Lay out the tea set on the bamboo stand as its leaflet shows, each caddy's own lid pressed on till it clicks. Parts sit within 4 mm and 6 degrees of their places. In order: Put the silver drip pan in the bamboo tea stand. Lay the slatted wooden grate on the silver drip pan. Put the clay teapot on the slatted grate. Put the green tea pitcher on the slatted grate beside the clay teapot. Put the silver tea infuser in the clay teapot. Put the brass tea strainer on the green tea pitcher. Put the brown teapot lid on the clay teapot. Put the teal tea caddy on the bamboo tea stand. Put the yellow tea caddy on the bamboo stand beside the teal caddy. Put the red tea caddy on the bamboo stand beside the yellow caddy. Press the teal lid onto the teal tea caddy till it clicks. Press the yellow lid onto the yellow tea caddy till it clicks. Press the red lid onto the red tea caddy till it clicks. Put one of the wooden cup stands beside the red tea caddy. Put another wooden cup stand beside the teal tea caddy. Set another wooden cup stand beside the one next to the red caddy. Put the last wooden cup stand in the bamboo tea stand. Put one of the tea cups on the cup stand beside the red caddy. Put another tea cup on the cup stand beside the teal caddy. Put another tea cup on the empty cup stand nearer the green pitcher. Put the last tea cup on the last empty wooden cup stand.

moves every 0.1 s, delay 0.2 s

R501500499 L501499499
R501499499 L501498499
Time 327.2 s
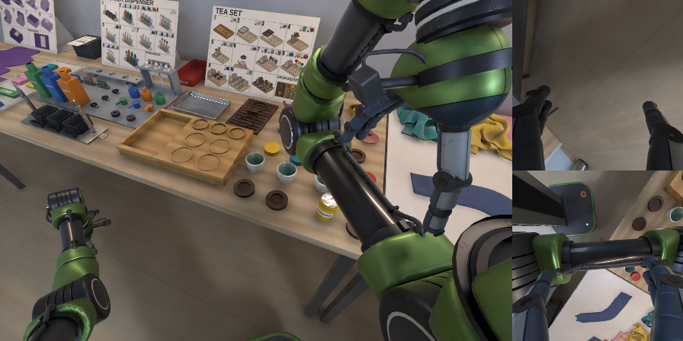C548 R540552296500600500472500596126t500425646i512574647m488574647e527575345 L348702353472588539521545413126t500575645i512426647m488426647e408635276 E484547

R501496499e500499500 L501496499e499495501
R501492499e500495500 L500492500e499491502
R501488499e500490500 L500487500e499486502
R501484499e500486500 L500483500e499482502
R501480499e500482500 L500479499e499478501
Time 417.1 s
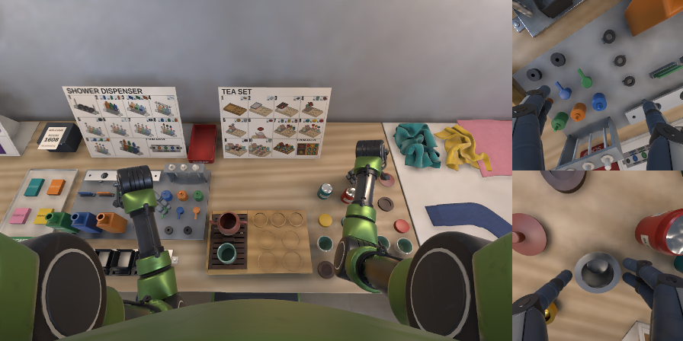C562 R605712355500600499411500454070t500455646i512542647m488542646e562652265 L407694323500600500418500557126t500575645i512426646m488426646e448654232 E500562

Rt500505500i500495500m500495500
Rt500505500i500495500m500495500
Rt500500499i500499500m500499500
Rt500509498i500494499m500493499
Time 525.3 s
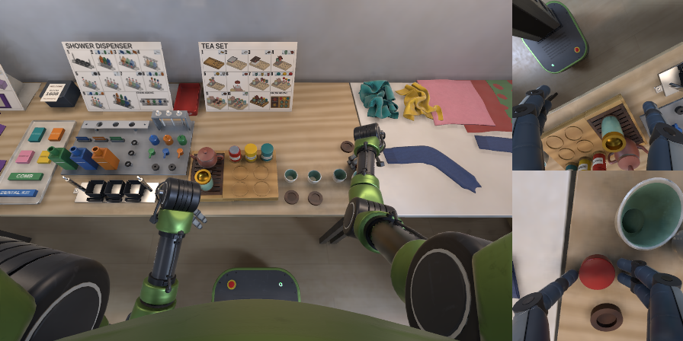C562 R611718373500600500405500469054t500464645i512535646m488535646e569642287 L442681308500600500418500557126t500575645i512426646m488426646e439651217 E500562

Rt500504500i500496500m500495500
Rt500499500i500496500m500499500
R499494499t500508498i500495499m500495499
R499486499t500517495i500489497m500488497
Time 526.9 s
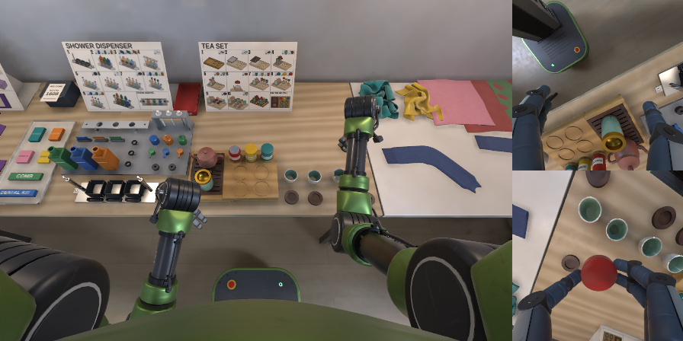C562 R585682374501600500418501443041t500472644i512530646m488529646e561647280 L442681308500600500418500557126t500575645i512426646m488426646e439651217 E500562

R426499501500489500500
R426500501500489501500
R426500500500489501500
R426500500500489501500
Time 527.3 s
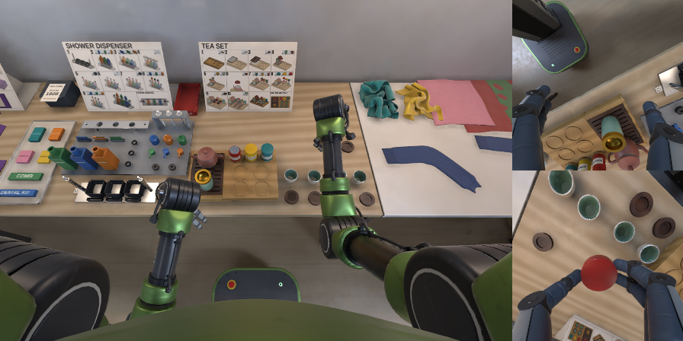C562 R562681374501600500426501433041t500472644i512530646m488529646e554648279 L442681308500600500418500557126t500575645i512426646m488426646e439651217 E500562

R426499500500490501500
R426499501500490501500
R426499501500489501500
R426500501500489500500
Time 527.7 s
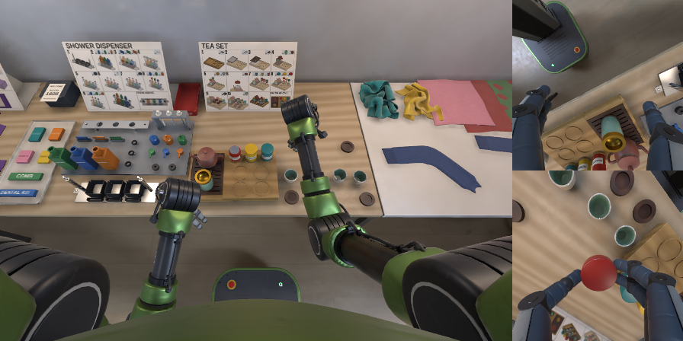C562 R538681375501600500434501425041t500472644i512530646m488529646e547647279 L442681308500600500418500557126t500575645i512426646m488426646e439651217 E500562

R426499501500489500500
R426500500500489500500
R426500500500489501500
R426502500500489501500
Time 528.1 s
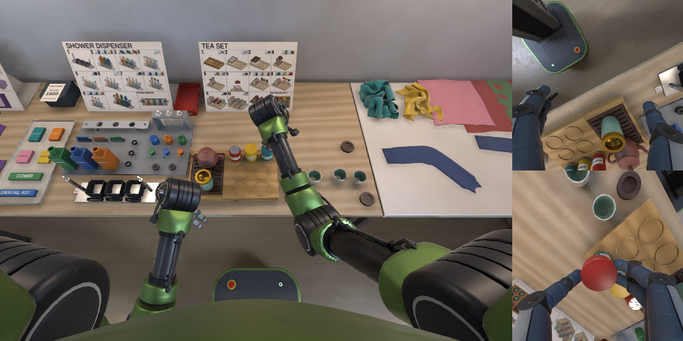C562 R514681375501600500444501417041t500472644i512530646m488529646e539644283 L442681308500600500418500557126t500575645i512426646m488426646e439651217 E500562

R427505500500489501500
R430509500500488501500
R445514500500490501500
R462516500500492501500
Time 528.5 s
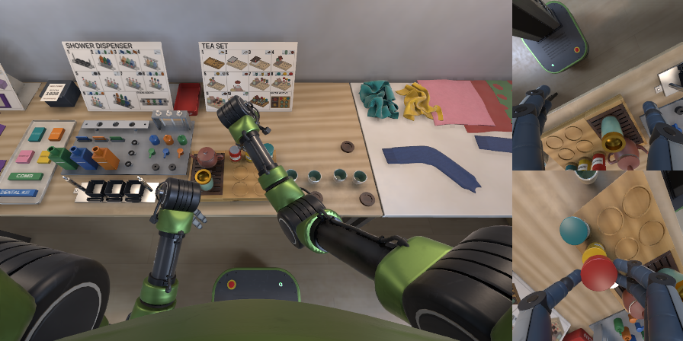C562 R493682376501600500453500412041t500472644i512530646m488529646e529640287 L442681308500600500418500557126t500575645i512426646m488426646e439651217 E500562

R480512499
hold
hold
hold
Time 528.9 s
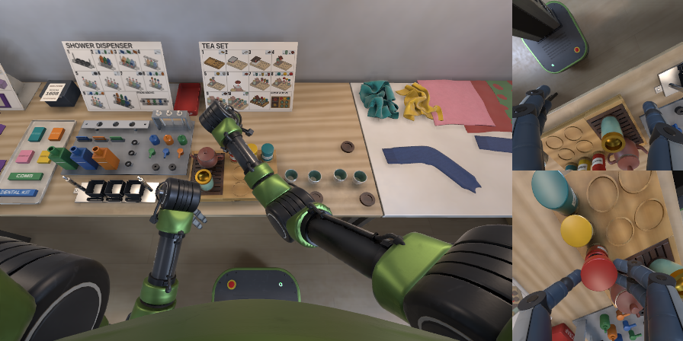C562 R478687376501600500462500408041t500472644i512530646m488529646e522635289 L442681308500600500418500557126t500575645i512426646m488426646e440651217 E500562

Rt500521494
hold
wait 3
R502499499
hold
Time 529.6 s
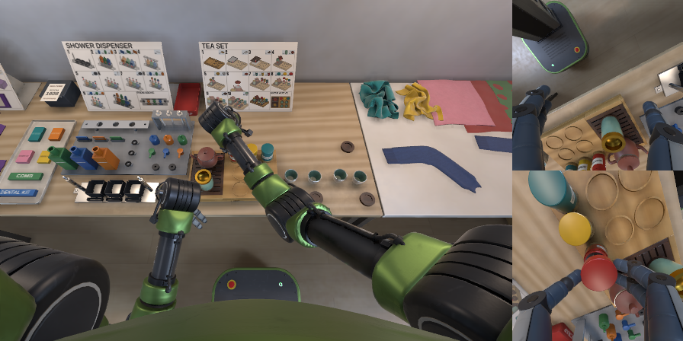C562 R478688376500600500462500407041t500471644i512530646m488529646e522635289 L442681308500600500418500557126t500575645i512426646m488426646e439651217 E500562

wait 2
R502503500
R502508501
R503514502
R503518502
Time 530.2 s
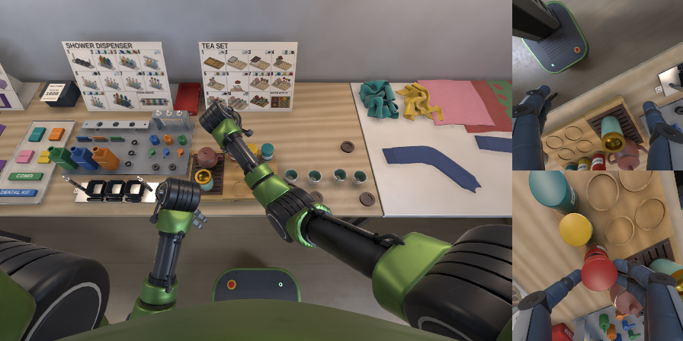C562 R478688376500600500462500407041t500471644i512530646m488529646e522635289 L442681308500600500418500557126t500575645i512426646m488426646e439651217 E500562

R503519501
R502517500
R501515499501499500500
R501514499
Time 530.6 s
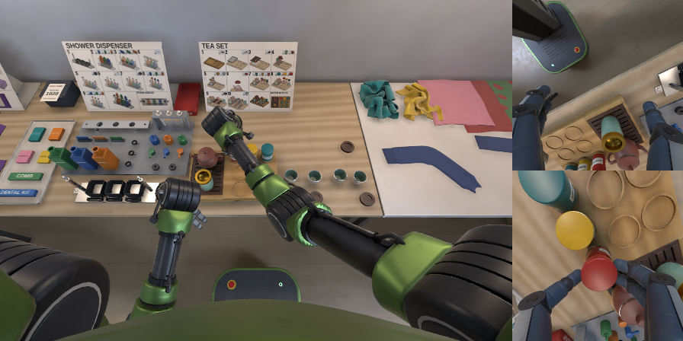C562 R478694377500600500462500407041t500471644i512530646m488529646e522635290 L442681308500600500418500557126t500575645i512426646m488426646e439651217 E500562

R501512499
R501509499
hold
R502508499
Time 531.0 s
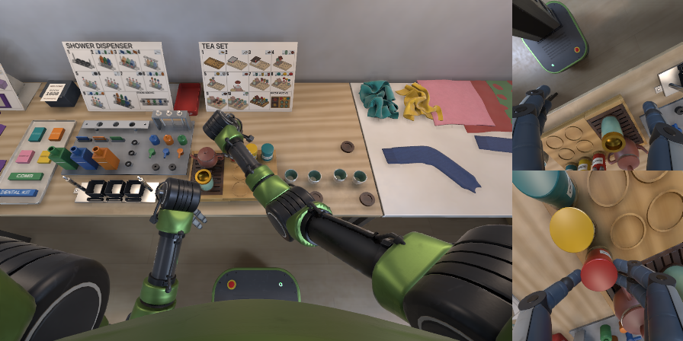C562 R478697377500600500463501407041t500472644i512530646m488529646e522635290 L442681308500600500418500557126t500575645i512426646m488426646e439651218 E500562

hold
hold
R500500500500500500500
hold
hold
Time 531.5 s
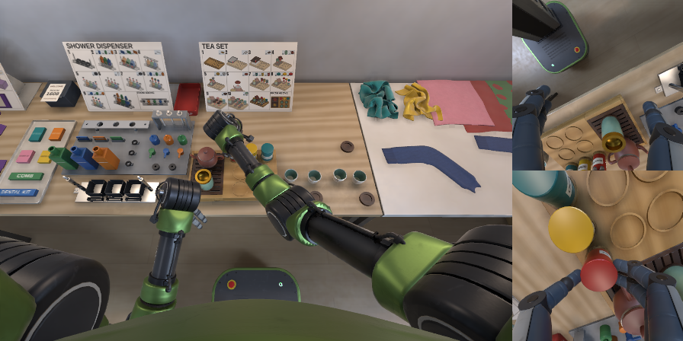C562 R478697378500600500463500407041t500471644i512529646m488529646e522635291 L442681308500600500418500557126t500575645i512426646m488426646e439651218 E500562

hold
hold
R501499499500500500500
hold
hold
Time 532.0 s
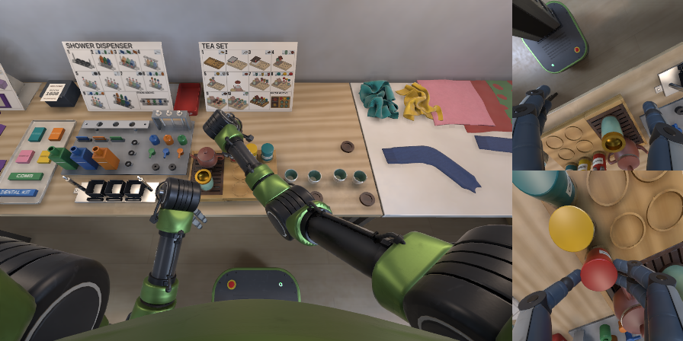C562 R478697377500600500463500407041t500471644i512529646m488529646e522635291 L442681308500600500418500557126t500575645i512426646m488426646e439651218 E500562

hold
hold
hold
hold
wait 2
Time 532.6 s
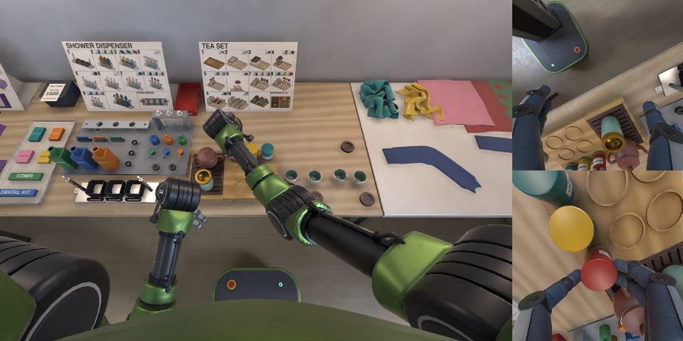C562 R478697377500600499463499407041t500471644i512529646m488529646e522635291 L442681308500600500418500557126t500575645i512426646m488426646e439651217 E500562

R501499499500500500500t500514497i500488497m500487497
Rt500503500i500497500m500497500
Rt500499500i500501500m500501500
Rt500498500i500502500m500502500
Rt500497500i500503500m500503500
Rt500495500i500505500m500505500
Rt500494500i500507500m500506500
Ri500504500
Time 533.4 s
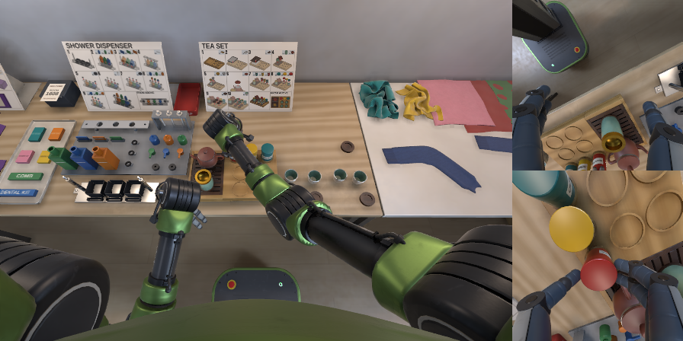C562 R478697377500600499463499407047t500468645i512532646m488532646e522635291 L442681308500600500418500557126t500575645i512426646m488426646e439651217 E500562

hold
hold
R501498499
R501494499501500500500t500499501i500501501
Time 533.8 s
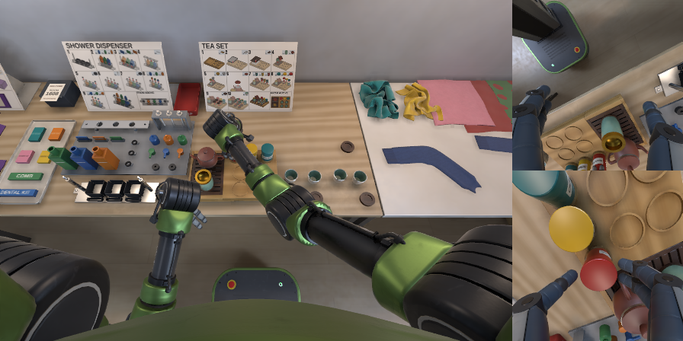C562 R478697377500600499463499407058t500462645i512537646m488537646e522635290 L442681308500600500418500557126t500575645i512426646m488426646e439651217 E500562

R505486498
R512472493501503500500
R524462487501506500500
R539463478501509500500
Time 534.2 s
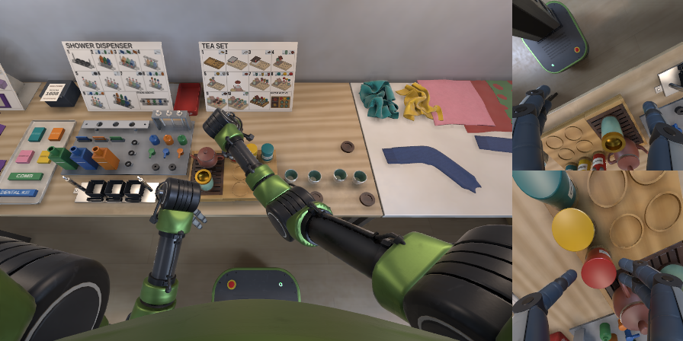C562 R479695377500600500463500407059t500461646i512538647m488537646e522635290 L442681308500600500418500557126t500575645i512426646m488426646e439651217 E500562

R553472471500510500500
R563483466499510500500
R567490464499510500500
R568496463499510500500
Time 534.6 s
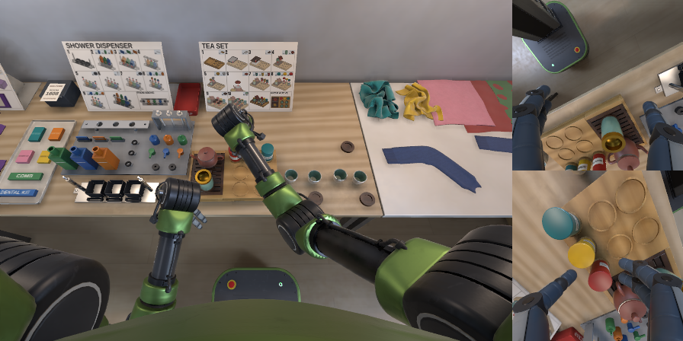C562 R491684370500600501455501411059t500461646i512538647m488537646e528641284 L442681308500600500418500557126t500575645i512426646m488426646e440651217 E500562

R568498463499509499500
R568500463499509499500
R567500463500509499500
R567500462500509499500
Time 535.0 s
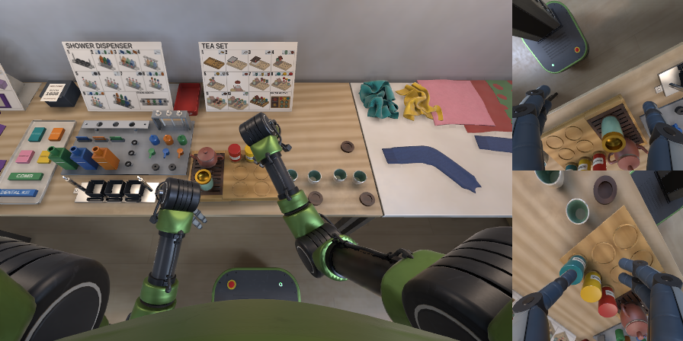C562 R512682359499600501446500416059t500461646i512538647m488537646e540649272 L442681308500600500418500557126t500575645i512426646m488426646e439651217 E500562

R567501463500510499500
R567505463499510499500
R565512464499510500500
R561523466500511500500
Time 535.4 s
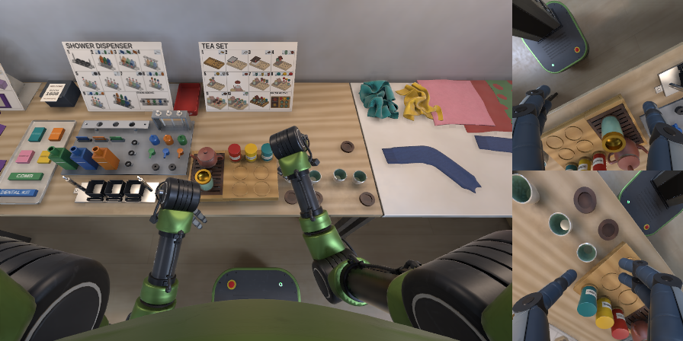C562 R533683348500600501437500422059t500461646i512538647m488537646e549653258 L442681308500600500418500557126t500575645i512426646m488426646e439651217 E500562

R555535469500512499500
R544548475500512499500
R532555482500511499500
R519550489500508499500
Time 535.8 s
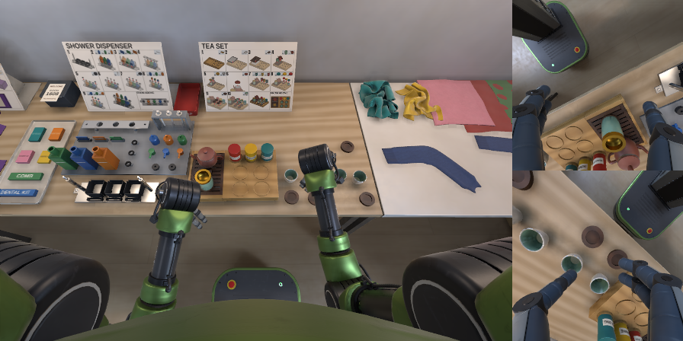C562 R553691338499600500428500430059t500461646i512538647m488537646e555655244 L442681308500600500418500557126t500575645i512426646m488426646e439651218 E500562

R509539494500506499500
R503523497
R501511498
hold
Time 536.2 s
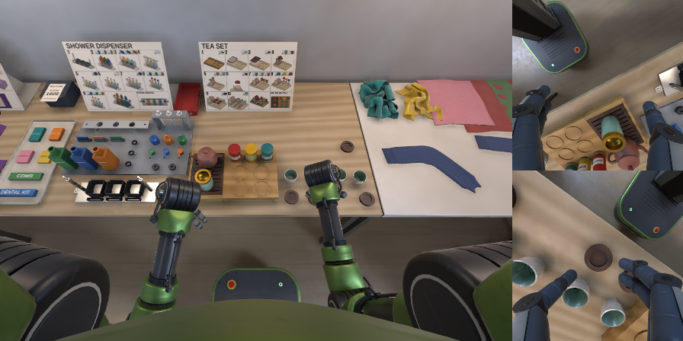C562 R559706334500600500422500437059t500461646i512538647m488537646e556655238 L442681308500600500418500557126t500575645i512426646m488426646e439651218 E500562

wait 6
R499499499
hold
hold
hold
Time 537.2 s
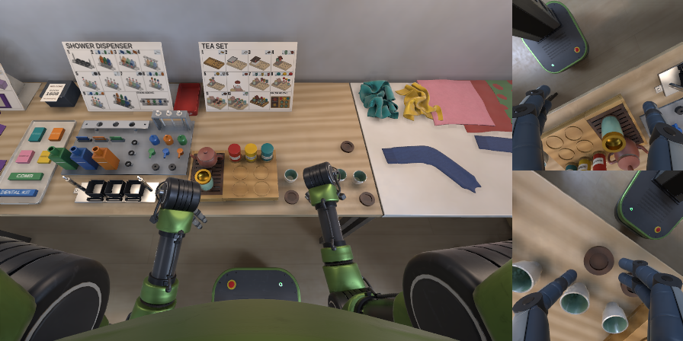C562 R559708334500600500422500438059t500461646i512538647m488537646e556655238 L442681308500600500418500557126t500575645i512426646m488426646e439651218 E500562

R500503499t500498500i500501500m500502501
R499508499500500501500t500492500i500507500m500508501
R499515499m500508500
R499521498
R499523498
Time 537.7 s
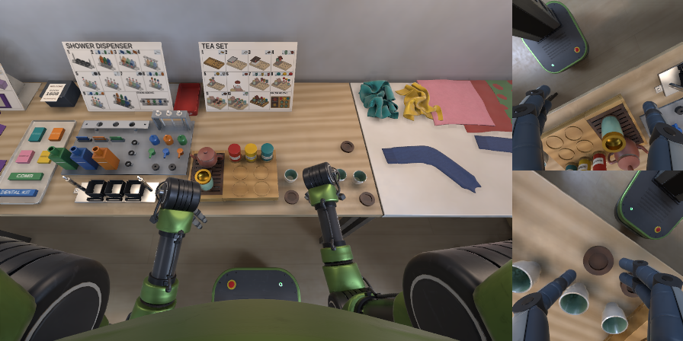C562 R559708334500600500422500438064t500459646i512540647m488540647e556655238 L442681308500600500418500557126t500575645i512426646m488426646e439651218 E500562

R499523498
R499518499i500501500
R500512499
R500507499
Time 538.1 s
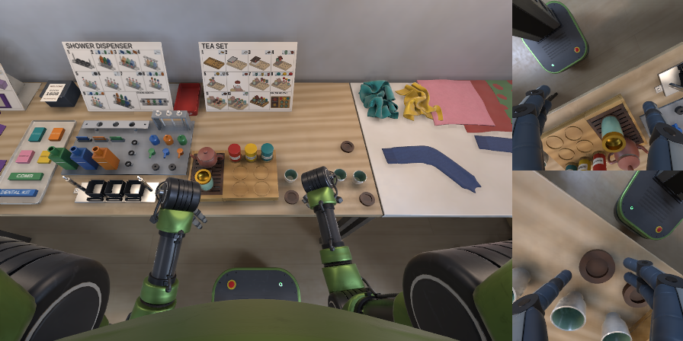C562 R558715334499600500422499438074t500454646i512545647m488546647e556655238 L442681308500600500418500557126t500575645i512426646m488426646e439651218 E500562

hold
R500501499
hold
hold
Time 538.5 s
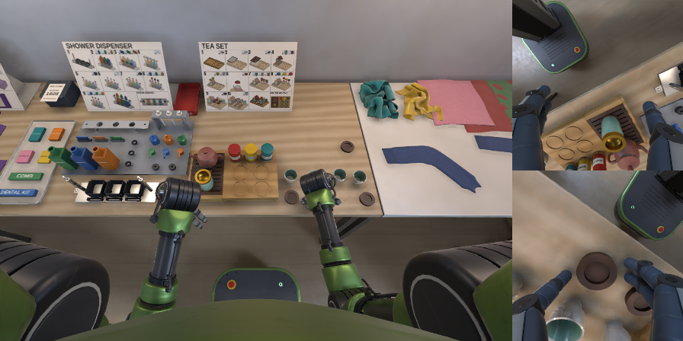C562 R558719334499600500422500438075t500454646i512545647m488546647e556655238 L442681308500600500418500557126t500575645i512426646m488426646e439651218 E500562

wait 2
Rt500504500i500495500m500495500
R500499499501501500500
Rt500504500m500495500
Rt500505500i500495500m500495500
R500500499500500500500t500505500i500495500m500495500
Rt500505500i500495500m500495500
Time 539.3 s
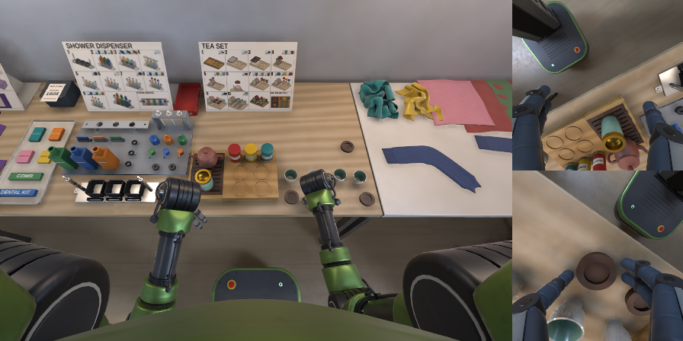C562 R558719334499600500421500439067t500457646i512541647m488541647e556655238 L442681308500600500418500557126t500575645i512426646m488426646e439651218 E500562

Rt500505500i500495500m500495500
Rt500505500i500495500m500495500
Rt500505500i500495500m500495500
R500499500t500505500i500495500m500495500
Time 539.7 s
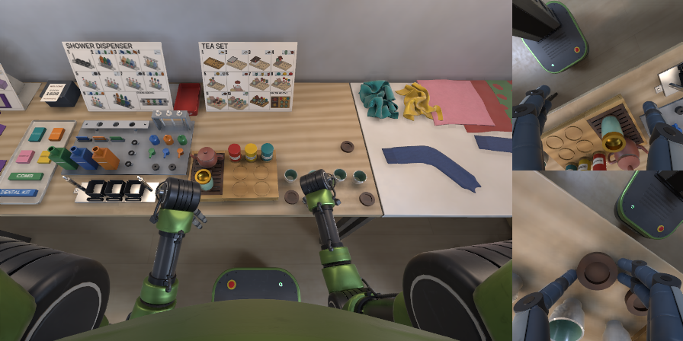C562 R558719334499600500421500439056t500463646i512536647m488535647e556655238 L442681308500600500418500557126t500575645i512426646m488426646e439651218 E500562

R500495500t500500499i500495500m500501500
R499487500t500509498i500494499m500494499
R493471502500501500500t500519495i500487497m500487497
R484457505500502500500t500526492i500482495m500481495
R467454510500504500500t500524493i500481495
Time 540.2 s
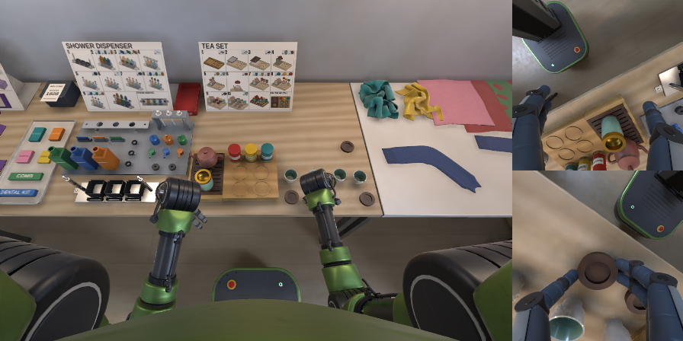C562 R558718334499600500421500439052t500464646i512533647m488533647e556655238 L442681308500600500418500557126t500575645i512426646m488426646e439651218 E500562

R452460515500504500500t500524493i500479494m500481495
R440472520500505500500
R434482522500505500500
R431490523500505500500
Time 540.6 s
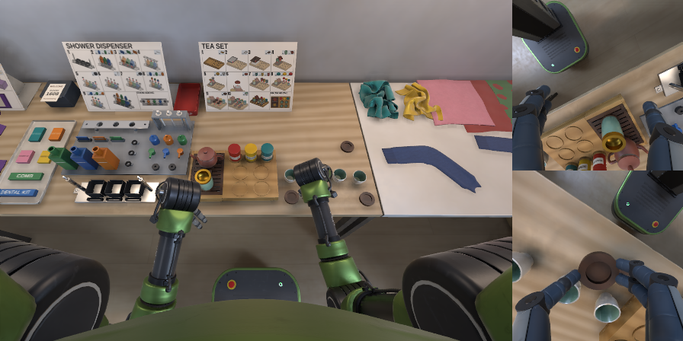C562 R550705337500600501419500441048t500468645i512533647m488532646e555655242 L442681308500600500418500557126t500575645i512426646m488426646e439651218 E500562

R429494522500504501500
R429497522500504501500
R429498522500504501500
R430499523500504501500
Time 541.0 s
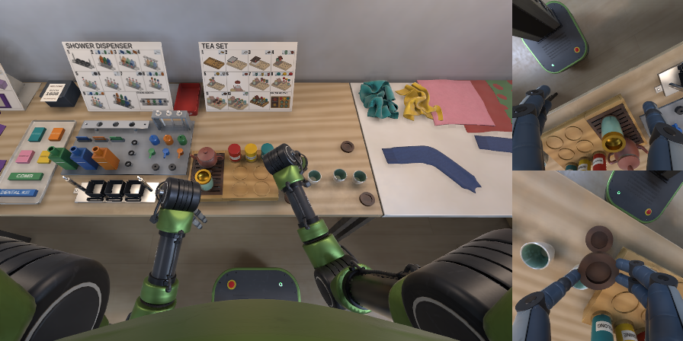C562 R529700344500600501416501445048t500468645i512533647m488532646e549654256 L442681308500600500418500557126t500575645i512426646m488426646e439651218 E500562

R430499523500504501500
R430500523500504501500
R433500521500504500500
R444502517500503500500
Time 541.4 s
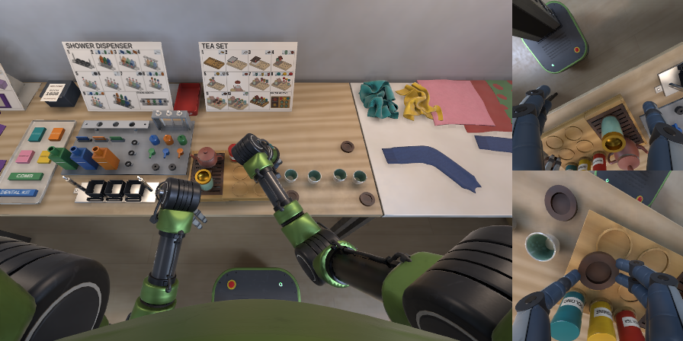C562 R506700352500600501414500449048t500468645i512533647m488532646e538649270 L442681308500600500418500557126t500575645i512426646m488426646e439651217 E500562

R458503512
R476503507500502501500
R489501503
hold
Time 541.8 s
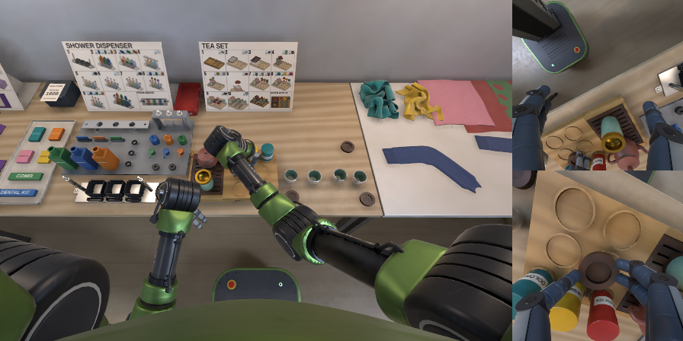C562 R487701358500600500412500452048t500468645i512533647m488532646e525641281 L442681308500600500418500557126t500575645i512426646m488426646e440651217 E500562

hold
hold
hold
hold
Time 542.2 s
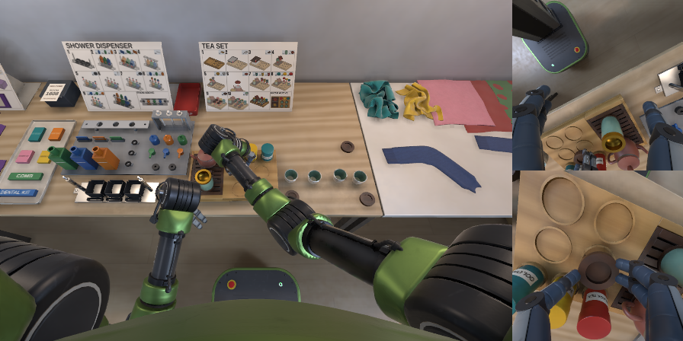C562 R484701359500600500411500454048t500468645i512533647m488532646e523639283 L442681308500600500418500557126t500575645i512426646m488426646e439651217 E500562

R501502499
R501505499
R501512499
R500516500
R500517500
R500514500
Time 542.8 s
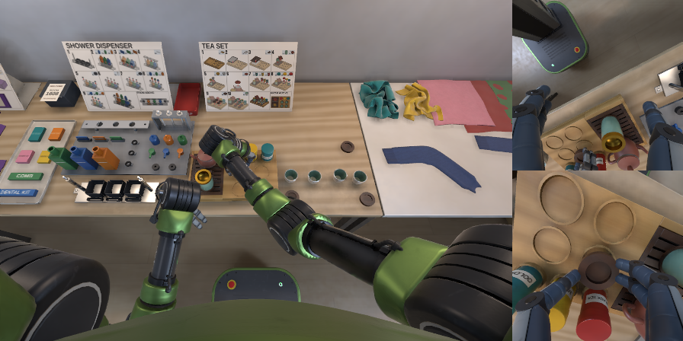C562 R484703359500600500411500454048t500468645i512533647m488532646e523639283 L442681308500600500418500557126t500575645i512426646m488426646e439651217 E500562

R501510499
R501507499
hold
hold
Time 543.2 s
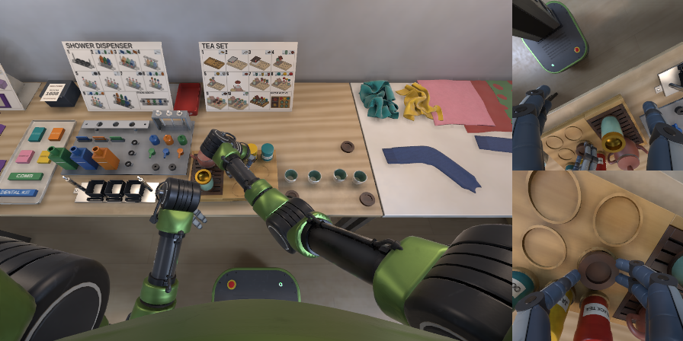C562 R484708359500600500411500454048t500468645i512533647m488532646e522638284 L442681308500600500418500557126t500575645i512426646m488426646e439651217 E500562

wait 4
R502499499
hold
hold
hold
Rt500512498i500489498m500490498
Rt500499500i500499500m500499500
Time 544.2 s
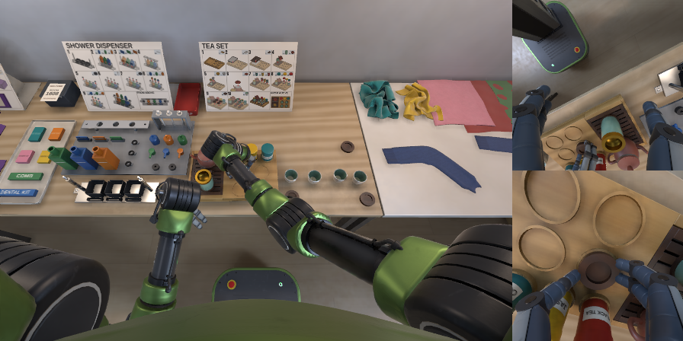C562 R484709359499600500411500454048t500468645i512533647m488532646e522639284 L442681308500600500418500557126t500575645i512426646m488426646e440651217 E500562

Rt500499500i500501500m500501500
Rt500498500i500503500m500503500
Rt500497500i500504500m500504500
Rt500493500i500507500m500507500
hold
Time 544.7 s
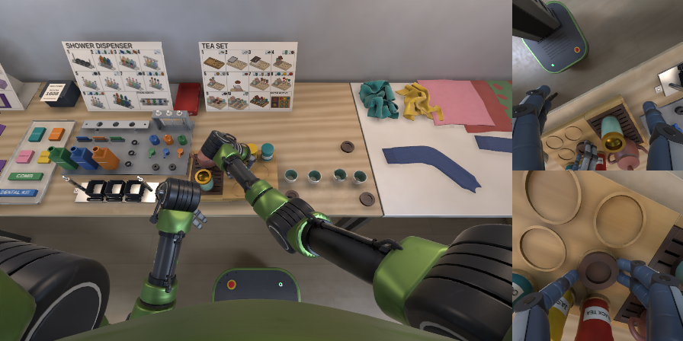C562 R484709359499600500411500454053t500465645i512535647m488534646e522639284 L442681308500600500418500557126t500575645i512426646m488426646e439651217 E500562

Ri500503500
Ri500501500
Rt500499501
R501498499
R501494499
R501490499
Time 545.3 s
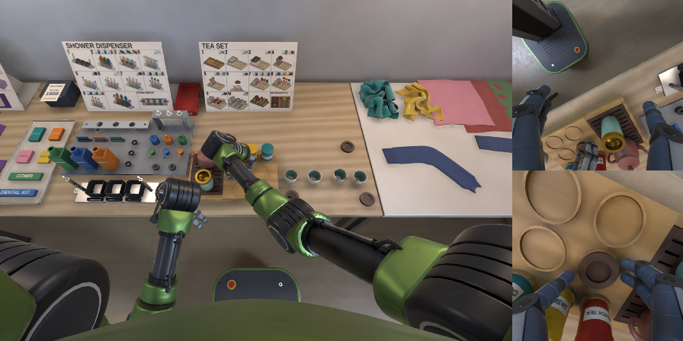C562 R484709359500600500411500454065t500458645i512541647m488540646e522639284 L442681308500600500418500557126t500575645i512426646m488426646e439651217 E500562

R501486499
R501486499
R500487499
R501491499
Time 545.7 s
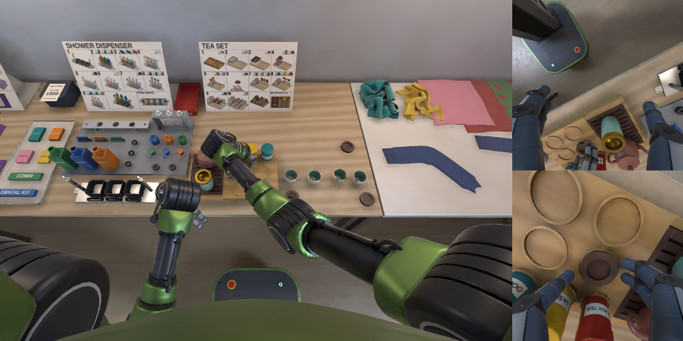C562 R484707359499600500411500454066t500458646i512541647m488541646e523639284 L442681308500600500418500557126t500575645i512426646m488426646e439651217 E500562

hold
R501497499
hold
hold
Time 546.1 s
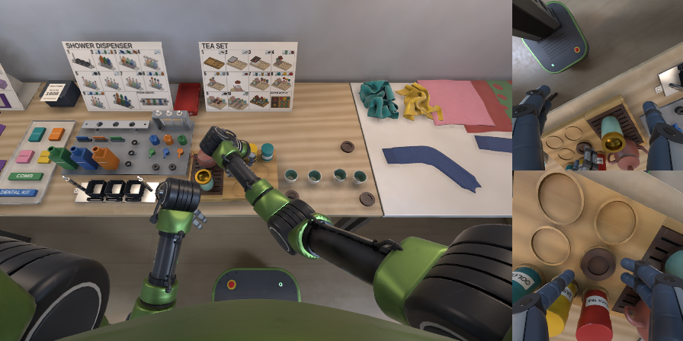C562 R484704359500600500411500454066t500458646i512541647m488541646e523639283 L442681308500600500418500557126t500575645i512426646m488426646e439651217 E500562

hold
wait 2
R502493499t500496500i500505500m500505501
R506486498
R524479495m500504500
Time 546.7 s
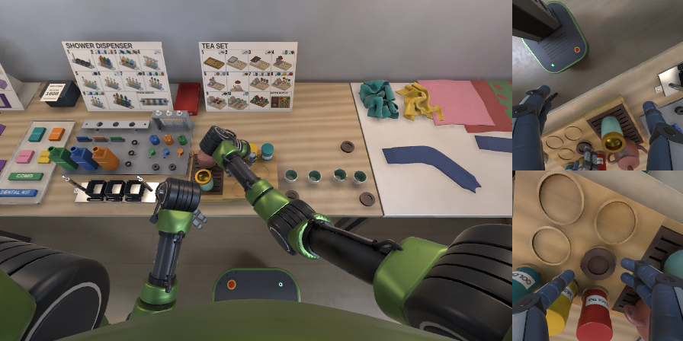C562 R484703359500600500411500454066t500458646i512541647m488541646e523639283 L442681308500600500418500557126t500575645i512426646m488426646e439651217 E500562

R543478490
R561482487
R569487484
R573492484
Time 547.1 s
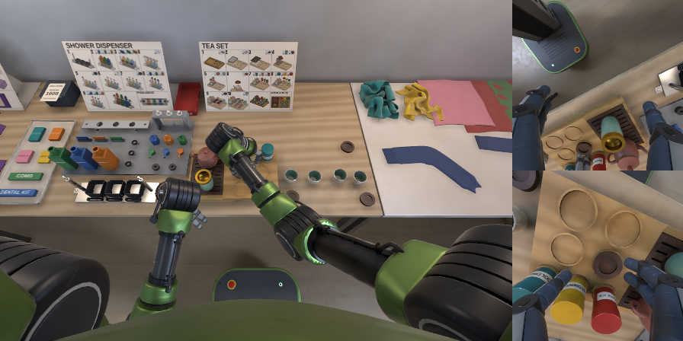C562 R492697357499600500411499454074t500454646i512545647m488545647e527642280 L442681308500600500418500557126t500575645i512426646m488426646e440651217 E500562

R573496484500500499500
R573498484
R573499484
R573500484
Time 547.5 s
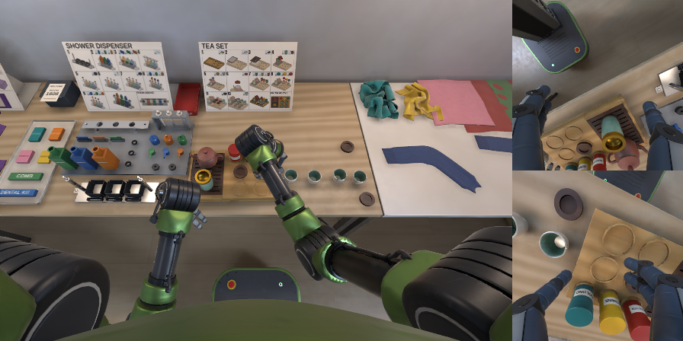C562 R514695353499600500411499454074t500454646i512545647m488545647e539649271 L442681308500600500418500557126t500575645i512426646m488426646e439651217 E500562

R573500484
R573500484
R573499484
R573499484
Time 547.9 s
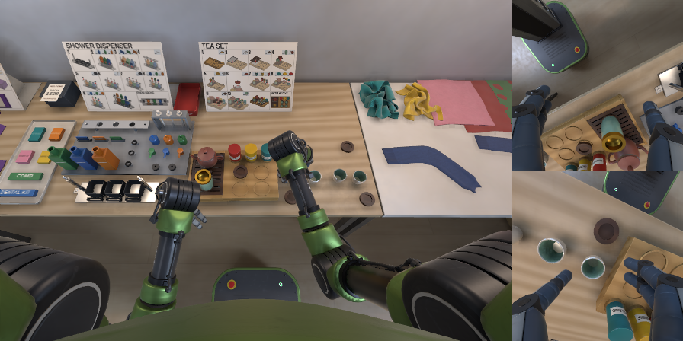C562 R538695348499600500412499453074t500454646i512545647m488545647e549653260 L442681308500600500418500557126t500575645i512426646m488426646e439651217 E500562

R572499484
R572500484
R572500484500499499500
R572500484
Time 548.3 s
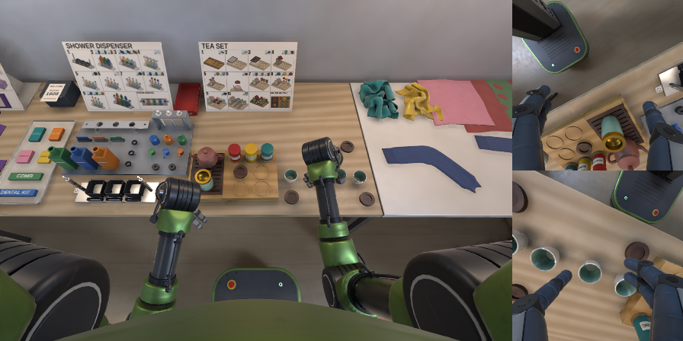C562 R561695344499600500412499453074t500454646i512545647m488545647e554654251 L442681308500600500418500557126t500575645i512426646m488426646e439651218 E500562

R572501484
R572503484
R572508484
R568517485
